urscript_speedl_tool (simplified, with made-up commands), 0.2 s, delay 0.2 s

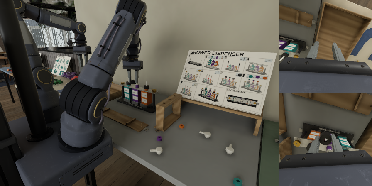R -42 245 886, -1 100 0, -94 -1 35, 32. L -363 164 987, 1 100 0, -88 0 48, 38. Base. Camera 444, -1 35 94, 100 2 0

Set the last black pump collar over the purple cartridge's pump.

right: speedl(in_tool([-0.152, -0.024, -0.058, 0.02, 0.01, -0.80]), a=5)
right: rq_move(205)
left: speedl(in_tool([0.000, 0.000, 0.000, 0.00, 0.00, 0.00]), a=5)
left: rq_move(167)
set_base([0.000, 0.000, 0.00])
